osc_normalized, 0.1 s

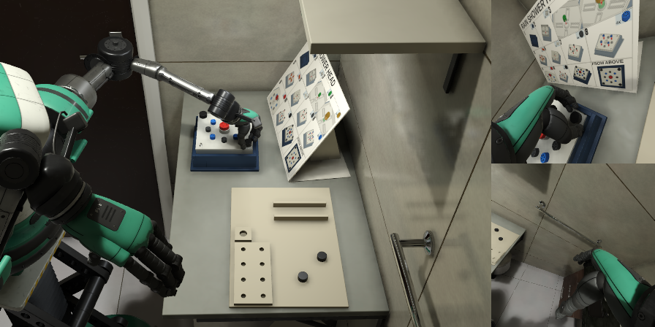R 438 -272 547, 0 0 -100, 100 0 0, 96, tips 15 -12 123, 21 106 124, 4 106 125, -13 107 122, -28 104 102. L 449 522 94, 0 0 -100, -42 -91 0, 33, tips 15 -23 124, 24 -70 125, 6 -71 125, -10 -40 66, -22 -39 60. Base. Camera 665 -671 1154, -13 71 -69, 98 19 1

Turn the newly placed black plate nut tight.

[0.000, 0.000, 0.000, 0.000, 0.000, 0.000, -1.00, 0.000, 0.000, 0.000, 0.000, 0.000, 0.000, 0.000, 0.000, 0.000, 0.000, 0.000, 0.000, 0.000, 0.000, 0.000, 0.003, 0.001, 0.000, 0.001, -0.004, 0.307, 0.31, 0.000, 0.000, 0.000, 0.000, 0.000, 0.000, 0.000, 0.000, 0.000, 0.000, 0.000, 0.000, 0.000, 0.000, 0.000, 0.000, 0.000, 0.000]
